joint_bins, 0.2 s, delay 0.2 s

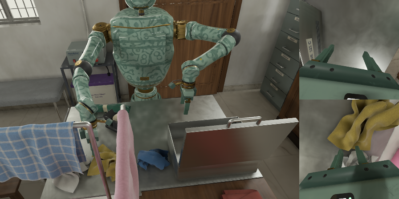R joints 81 17 -71 39 88 -84 -67, 704 -235 45, 26 0 -97, 89 38 24, 38. L joints 108 47 -113 110 109 -77 -5, 483 206 98, 9 -8 -99, -100 0 -9, 90. Torso joints 291. Base. Camera 1322 26 769, -81 0 -59, 2 100 -3

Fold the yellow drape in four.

127 125 128 121 127 132 123 88 128 128 128 128 128 128 128 208 128 128 128 128
